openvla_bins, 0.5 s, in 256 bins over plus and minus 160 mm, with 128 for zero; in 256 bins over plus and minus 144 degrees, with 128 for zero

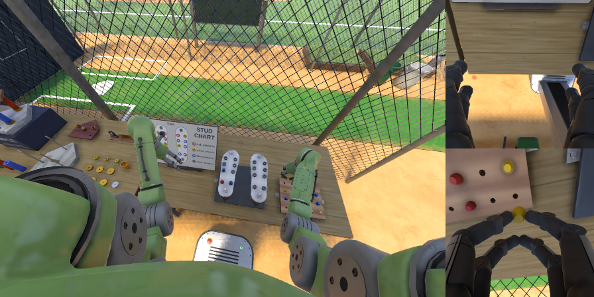R 386 156 874, 5 45 89, -94 -27 19, 13, tips 18 -15 146, 18 14 146, -18 5 146, -18 -7 146. L -281 70 718, 0 57 82, 98 15 -10, 126, tips 18 74 147, 18 -74 147, -18 -74 147, -18 74 147. Base. Camera 917, 0 -57 -83

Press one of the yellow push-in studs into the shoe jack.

81 83 63 128 128 128 0 128 128 128 128 128 128 128 128 128 128 128 128 128 128 128 128 128 128 255 128 128 128 128 128 128 128 128 128 128 128 128 128 128 128
